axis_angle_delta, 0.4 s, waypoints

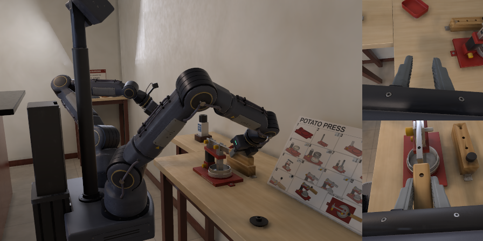R 491 -157 142, 1 76 -64, 100 -2 -1, 26. L 384 266 218, 75 -16 -64, -21 -98 0, 31. Base. Camera -160 -1110 500, 40 90 -20, 91 -41 -2

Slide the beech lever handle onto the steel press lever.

right position: -0.1 1.5 0.1; rotation: -0.25 0.21 -0.94 0.7; gripper: 0.0
left position: 0.0 0.0 0.0; rotation: 0.99 -0.13 0.02 0.1
base: 0.0 0.0 0.0
